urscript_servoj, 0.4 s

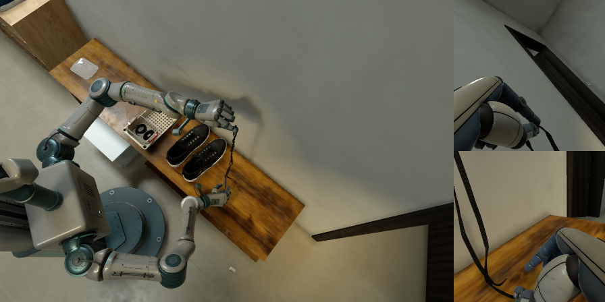R joints 92 35 47 99 -15 61 -17, 638 -102 471, 53 52 -67, 75 -65 8, 9, tips 15 27 122, 15 67 123, 6 36 87, -8 32 78, -18 32 70. L joints 102 33 103 83 -121 -12 42, 677 -54 1021, 64 -65 -40, -28 29 -91, 0, tips 14 -46 123, 23 -52 120, 6 -35 73, -8 -29 64, -17 -31 56. Torso joints 464. Camera 466 -383 1849, 18 31 -94, 91 -42 4
servoj([1.6033, 0.6137, 0.8226, 1.7215, -0.2544, 1.0640, -0.2917]) # right
rq_move(230) # right
set_thumb([0.015, 0.027, 0.122]) # right
set_index([0.015, 0.067, 0.123]) # right
set_middle([0.006, 0.036, 0.087]) # right
set_ring([-0.008, 0.032, 0.078]) # right
set_little([-0.018, 0.032, 0.070]) # right
servoj([1.7836, 0.5782, 1.8040, 1.4454, -2.1033, -0.2070, 0.7374]) # left
rq_move(255) # left
set_thumb([0.014, -0.046, 0.123]) # left
set_index([0.023, -0.052, 0.120]) # left
set_middle([0.006, -0.035, 0.073]) # left
set_ring([-0.008, -0.029, 0.064]) # left
set_little([-0.017, -0.031, 0.056]) # left
set_torso([0.464])

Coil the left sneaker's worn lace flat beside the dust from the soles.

servoj([1.5681, 0.5625, 0.8313, 1.6702, -0.2544, 1.0710, -0.2782]) # right
rq_move(254) # right
set_thumb([0.016, 0.035, 0.120]) # right
set_index([0.016, 0.059, 0.121]) # right
set_middle([0.006, 0.035, 0.085]) # right
set_ring([-0.009, 0.031, 0.077]) # right
set_little([-0.018, 0.032, 0.069]) # right
set_thumb([0.018, -0.066, 0.113]) # left
set_index([0.020, -0.038, 0.114]) # left
set_middle([0.007, -0.035, 0.072]) # left
set_little([-0.017, -0.032, 0.057]) # left
